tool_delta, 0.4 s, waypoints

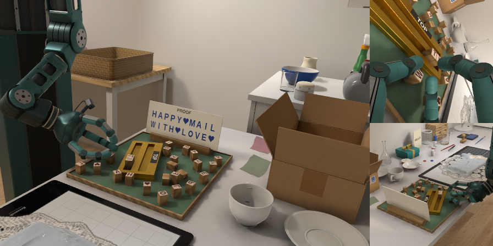R -166 343 718, 92 30 -24, -8 -48 -87, 24, tips 0 -22 153, 16 9 152, -18 11 153. Base. Camera 399, 3 35 94, 100 -8 0

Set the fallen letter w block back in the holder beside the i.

R505510496519481452501t500501500i501501501m500500500 B500500500
